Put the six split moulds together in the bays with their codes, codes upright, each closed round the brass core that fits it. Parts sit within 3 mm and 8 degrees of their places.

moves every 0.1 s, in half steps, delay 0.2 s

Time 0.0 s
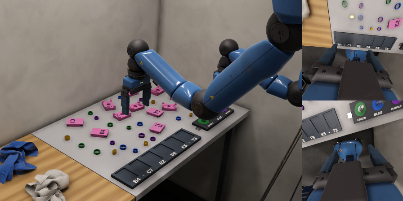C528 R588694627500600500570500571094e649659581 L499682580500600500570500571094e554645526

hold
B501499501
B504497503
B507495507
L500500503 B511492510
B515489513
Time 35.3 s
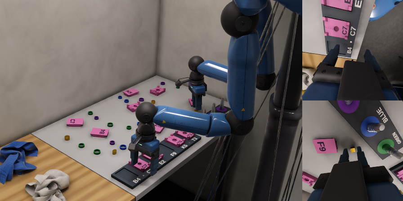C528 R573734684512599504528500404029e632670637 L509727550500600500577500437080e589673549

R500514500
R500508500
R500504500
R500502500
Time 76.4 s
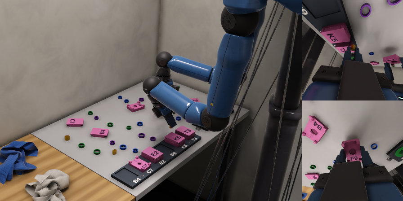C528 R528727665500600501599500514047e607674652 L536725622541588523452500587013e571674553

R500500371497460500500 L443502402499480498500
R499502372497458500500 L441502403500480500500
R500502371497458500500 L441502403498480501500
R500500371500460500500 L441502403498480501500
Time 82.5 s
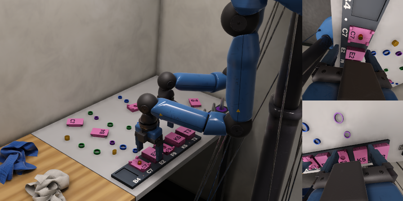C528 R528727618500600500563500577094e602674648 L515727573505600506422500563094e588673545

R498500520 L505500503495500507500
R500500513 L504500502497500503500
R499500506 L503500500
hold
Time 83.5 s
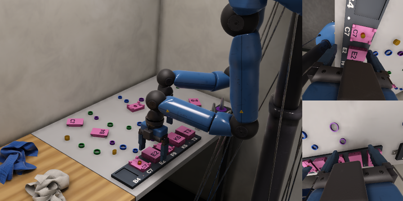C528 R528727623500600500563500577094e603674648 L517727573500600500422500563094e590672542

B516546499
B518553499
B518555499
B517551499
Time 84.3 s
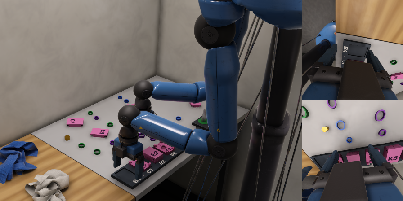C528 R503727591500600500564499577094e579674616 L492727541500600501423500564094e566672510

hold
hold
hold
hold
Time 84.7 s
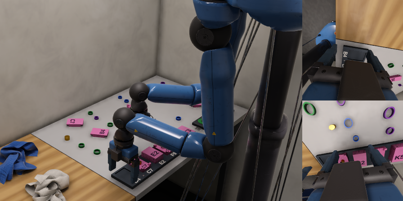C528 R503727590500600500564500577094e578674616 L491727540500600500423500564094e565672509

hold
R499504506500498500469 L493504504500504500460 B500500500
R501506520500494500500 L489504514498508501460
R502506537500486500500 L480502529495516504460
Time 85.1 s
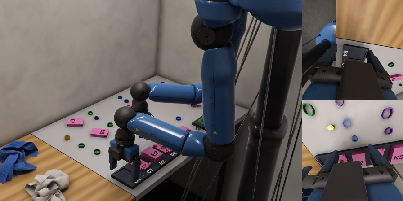C528 R502727590500600500564500577094e578674616 L491727540500600500423500564094e564672510

R500506557500478500500 L467502542494524505500
R498504577502470499500 L449502555492534509460
R494502593502464499500 L435502566492544512460
R493500609500458500500 L425500579493550514500
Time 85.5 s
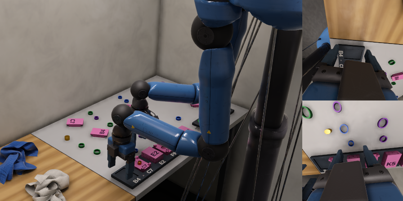C528 R503728600500600500553500585063e580674617 L485728548497600497433500575069e556674513

R497500619500454500500 L422498587494554515500
R498498623501452502500 L421498593496556517500
R496498625501452502500 L421498593496556517500
R495498623503452500500 L420498592497556518500
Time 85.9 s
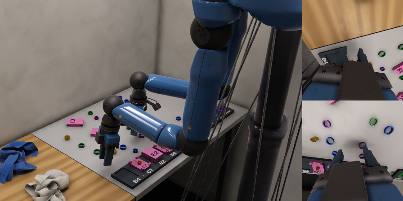C528 R501729624500600499523500597063e580674618 L468728565484599495467500594036e540673523

R494500622503452500500 L420498592501556517500
R495498623502452499500 L420498594504556517500
R495498623502454499500 L421496596505554519500
R495498623503454500500 L422496595507554518500
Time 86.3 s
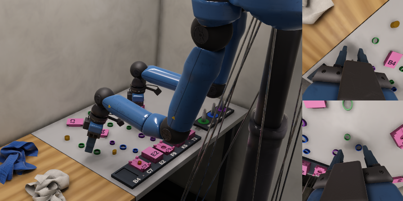C528 R500729651500600499487501599063e573673623 L451728586471596503509500600036e527669534

R497500619503454500500 L425498592508554516500
R495502605502460499500 L435502582507548515500
R496504586500466500500 L446506567507538512500
R497510562501476502500 L461510544506526508500
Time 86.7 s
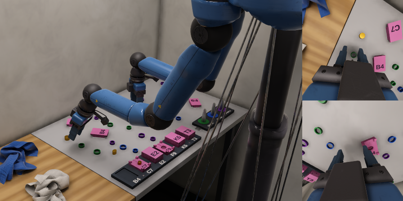C528 R499729677500600500454500589063e563670633 L434728606464591520548500588036e514662545

R499516537503486500500 L478516523505516503500
R500514516 L492516509504508502500
R500510503 L498512501
hold
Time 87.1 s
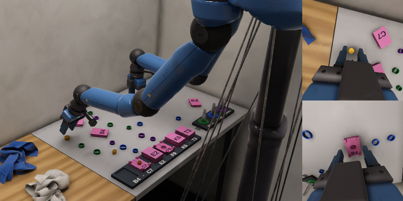C528 R498732689500600500441500581063e560668638 L426731615464589529563500578036e508657550

hold
R500500500500498500500
hold
L500500500
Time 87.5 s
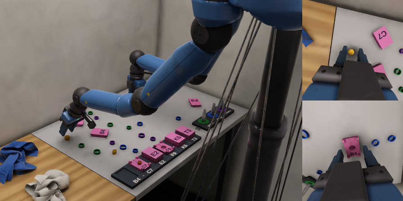C528 R498733689500600500441500581063e560668638 L426732615464588530563500577036e507657550

hold
L499506498
L499514498
L499518498
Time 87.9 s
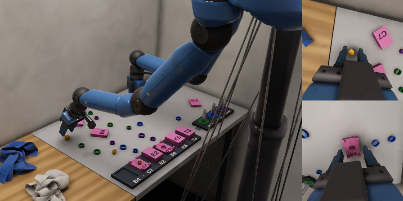C528 R498733689500600500440500580063e560668638 L426732615464588530563500577036e507656550

L500520500500500500489
L500516500
L500508500
hold
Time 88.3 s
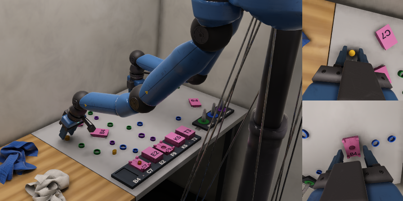C528 R498733689500600500440500580063e560668638 L426737615464588530563500577036e505655551

L502500499
L502500499500500500487
hold
hold
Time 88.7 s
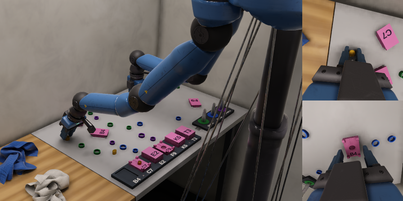C528 R498733689500600500440500580063e560668638 L426737615464588530563500577021e505655551

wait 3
L500490500
L502478499
L509464498500502500500
L523454497500506500500
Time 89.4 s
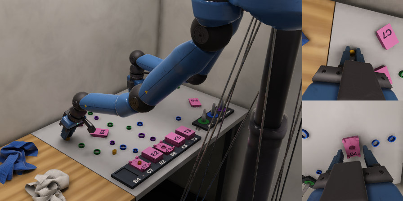C528 R498733689500600500440500580063e560668638 L426736615464588530563500577020e506656550

L552456494500512500500
L581464488500518500500
L604480485500522500500
L615492483500526500500
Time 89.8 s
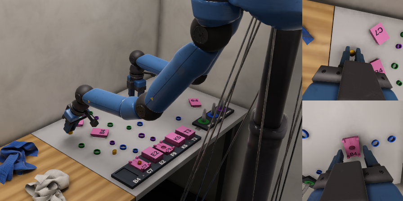C528 R498733689500600500440500580063e560668638 L434727614466588532568500573020e517664543

L620500482500526500500
L620502482500526500500
L620502482500526500500
L621502484502528499500
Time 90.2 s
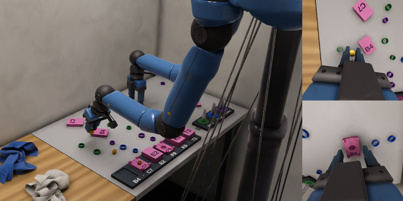C528 R498733689500600500440500580063e560668638 L459725610472588538580500559020e535672531

L621502484502528499500
L621502481500528500500
L620500482500526500500
L620500482500526497500
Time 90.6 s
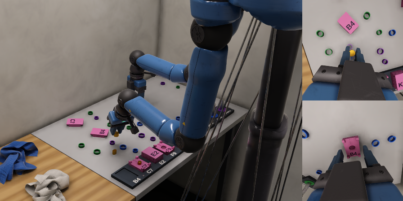C528 R498733689500600500440500580063e560668638 L485725607480588543591500542020e548674517

L620502482500526497500
L615502483500526500500
L601504484500524500500
L585508487502520499500
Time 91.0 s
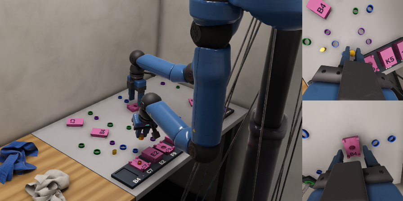C528 R498733689500600500440500580063e560668638 L512725603489588546597500523020e555673503

L562512491502514499500
L539514494499508498500
L519514498499504498500
L506512501
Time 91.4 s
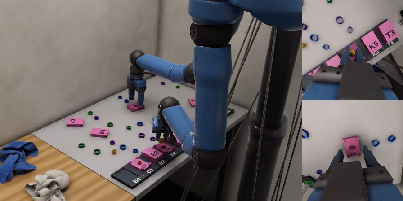C528 R498733689500600500440500580063e560668638 L528726600495588547599500511020e555672497

L500508500
L498504501
hold
L500500500
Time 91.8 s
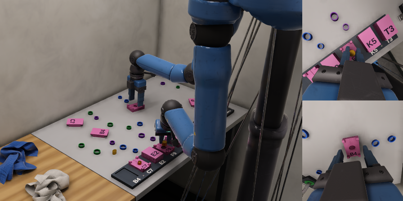C528 R498733689500600500440500580063e560668638 L529729600496588547600500510020e555672497

hold
hold
R499508498 L499502498
R499518496500502500500 L497504497
R500522497 L500506497
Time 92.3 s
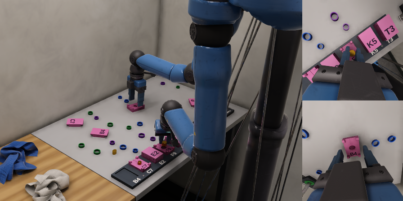C528 R498734689500600500440500580063e560668638 L529729600496588547600500510020e555672497

R502522499500500500481 L500508497
R500516500 L500510500
R500510500 L500510500
L500510500
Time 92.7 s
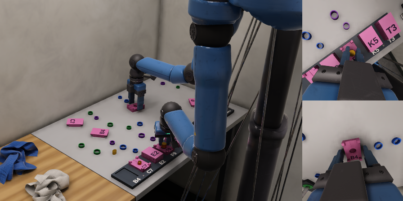C528 R498738688501600500441500581056e559668639 L529731600496588547600500510020e555672497

L500510500
L500510500
L500510500
hold
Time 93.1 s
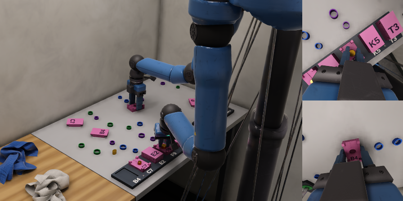C528 R498738688500600500441500581047e559668639 L529733600496588547600500510020e555672497

hold
L499504498500500500510
L499502498500500500509
hold
L500500500
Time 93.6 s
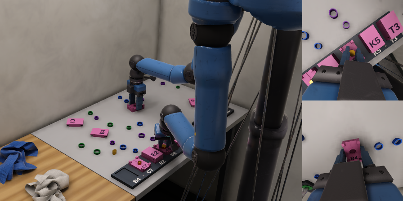C528 R498738688500600500441500581047e559668639 L529733600496588548600500510021e555672497

hold
L500498500
R500494500 L500488500
R502482499 L499476498
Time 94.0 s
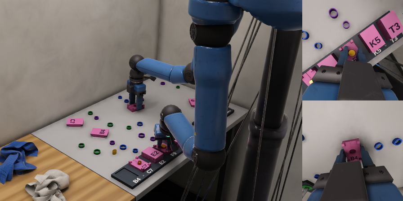C528 R498738688500600500441500581047e559668639 L529733600496588547600500510029e555672496

R500464490500504500500 L490470482497500500500
R500452474500508500500 L480472462493500501500
R498454444500516500500 L466482440489500499500
R496464413500524500500 L455490423486500499500
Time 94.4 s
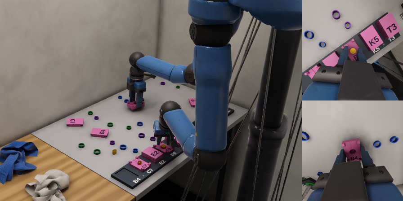C528 R498732686500600501443500582047e561669637 L527728596495589545600500510029e557671494

R494480391500530500500 L448496408484500500500
R495494380498532501500 L445500401483500498500
R495500377497534500500 L442504398482500500500
R494502376497536500500 L442502400482500500500
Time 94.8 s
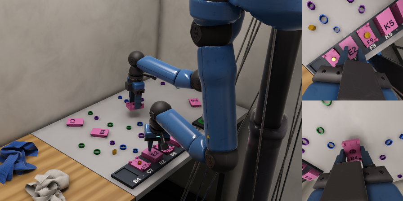C528 R497727664500600501462499592047e568672627 L516726577497594535600499509029e567669493

R494502376498536501500 L443502399482498500500
R494502376498534501500 L442502398482498500500
R493500374497534500500 L441502396479500499500
R493500374499536498500 L440502399479500499500
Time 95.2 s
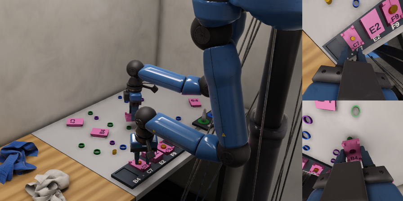C528 R496727640500600501484499599047e573673621 L506727557498597524600500510029e574669499

R493502374500536500500 L440502399482500500500
R493502374498536501500 L443502402482500500500
R493500374497536500500 L449502412483500498500
R493500374497534500500 L456500425484500500500
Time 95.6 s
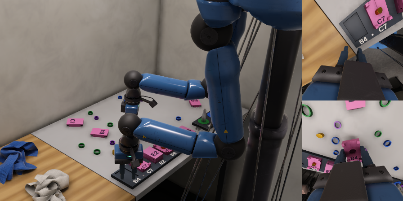C528 R495727609500600501515499599047e575673617 L492727533499600510600500510029e571671512

R493500374498534501500 L467500444488500502500
R494500376498536501500 L477500462493500501500
R492500377497536500500 L485500476494500499500
R492500380497534500500 L491500486
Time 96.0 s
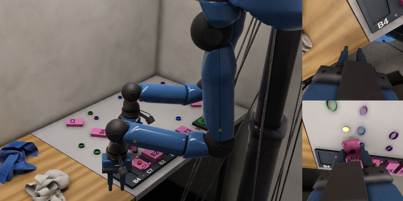C528 R494727582500600501540499592047e569672611 L485727520500600502600500510029e565673516

R492504393498530501500 L495500494
R493510410500524500500
R496516439499516498500
R498518463497510500500
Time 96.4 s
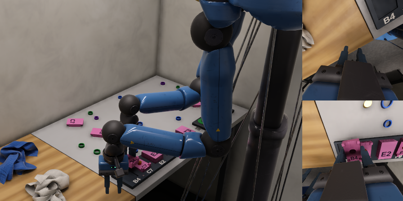C528 R493728559500600501560499580047e560669602 L484727518500600501600500510029e563673516

R500516484
R500512497
R498508501
R500506500
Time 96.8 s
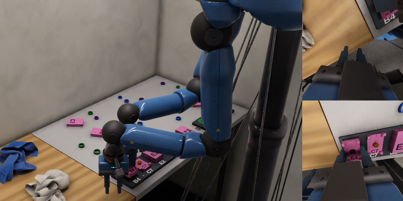C528 R493732554500600500563500577047e559668600 L484727518500600501600500510029e563673516

hold
R500500500
hold
hold
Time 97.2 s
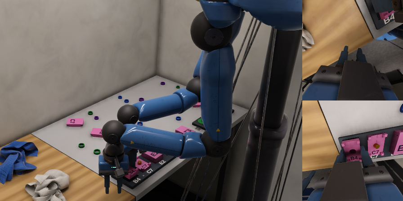C528 R493733554500600500563500577047e559668600 L484727518500600501600500510029e563673516

R500504500
R500510497
R500512497
R500514500
R500512500
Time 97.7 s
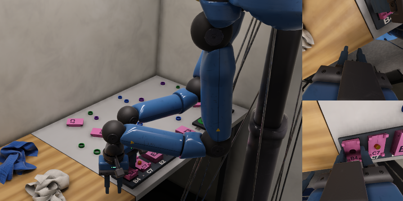C528 R493734554500600500563500577047e558668600 L484727518500600501600500510029e563673516

R500508500
hold
hold
R500502500500500500510
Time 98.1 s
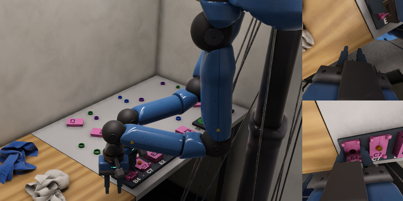C528 R493736554500600500563500577047e558668599 L484727518500600501600500510029e563673516

R500500500500500500505
hold
hold
hold
hold
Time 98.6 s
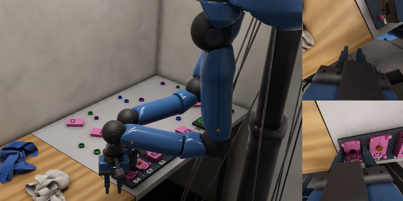C528 R493736554500600500563500577053e558668599 L484727518500600501600500510029e563673516

R500500500500500500506
hold
R500498500
hold
R500496500
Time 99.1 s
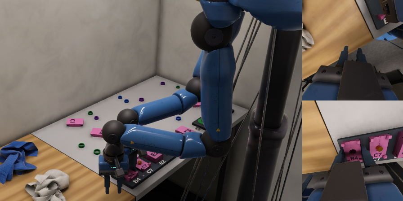C528 R493736554500600500563500577058e558668599 L484727518500600501600500510029e563673516

R500484500 L501502507500502500500
R500470503500502500500 L501504514500504500500
R490464519499514498500 L500506526498506501500
R478468539496530495505 L498504538498508501500
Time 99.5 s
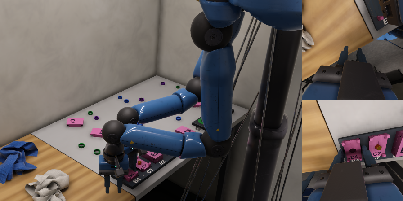C528 R493733554500600500564500577058e558668600 L484728519500600501600500508029e563673516

R463478562492546494500 L496502552500512500500
R448490579489560493500 L495502563502516499500
R440496591488570495500 L497502572500518500500
R435498597488574495500 L497500578500520500500
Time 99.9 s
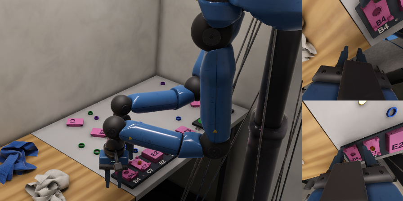C528 R485728566503600494585500552063e555668604 L483729530500600500600500499029e561673514

R433500599486576496500 L498498579500520500500
R433500599484576500500 L498500579502520499500
R432498600484576503500 L497500578503520500500
R430498601485576504500 L497498578503520500500
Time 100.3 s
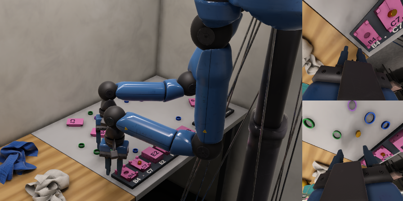C528 R470728588499598481600500497063e549667612 L482729548500600499599500484029e554674514

R429498602487576506500 L497498578500520500500
R429498602488576507500 L495500579500520500500
R427498604488576510500 L496500581502520499500
R427498606490578513500 L498498579502520499500
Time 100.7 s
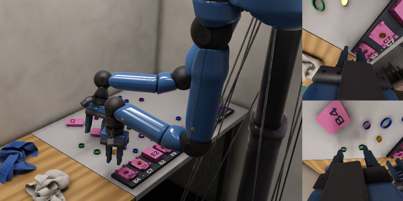C528 R454728610483595475581499442063e544664620 L481729565500600499595500469029e546674519

R431498605493576514500 L497500578500520500500
R433498601496572514500 L497502575501518502500
R440500591497564513500 L498504567501516502500
R450504577499554511500 L499508555502514499500
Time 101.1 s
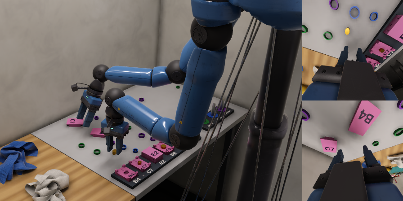C528 R438727633462591485537500407063e538660627 L480729582500600499589500455029e538673527

R465512555500538510500 L498512538502510499500
R478516531502522506500 L498514523500506500500
R490516510501510502500 L500514510
R498510501 L500510503
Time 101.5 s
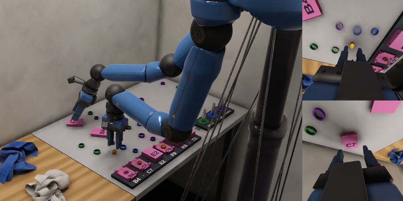C528 R430730646453588496507500400063e532656630 L479732591500600499586499448029e534671533

hold
R500502497501500502500
hold
hold
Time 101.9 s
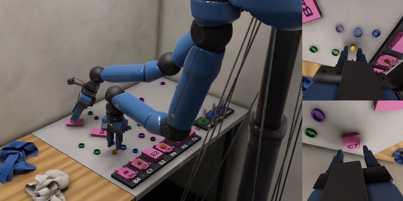C528 R430731646453588497505500400063e532656630 L479733592500600499586500448029e533671533

R500498500 L502508499500498500500
L500516497500496500500
L500520497
L500520500501498502489
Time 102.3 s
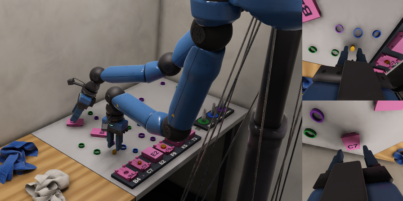C528 R430731646453588498505500400063e532656630 L479735591500600499586500450029e534671533

L500516500
L500510500
L500504500
hold
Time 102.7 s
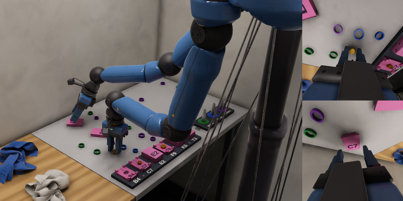C528 R430731646453588498505500400063e532656630 L479739591500600500587500450018e534671533

L500498500500500500489
hold
hold
hold
